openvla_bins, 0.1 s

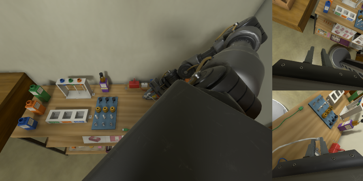R 72 28 779, -64 48 61, -67 -73 -13, 16. L -658 434 245, -9 13 99, 98 -15 11, 25. Base. Head -48 53. Camera 814, 0 -60 -80

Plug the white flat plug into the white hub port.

132 121 138 109 148 147 0 128 128 128 128 128 128 57 128 128 128 128 128
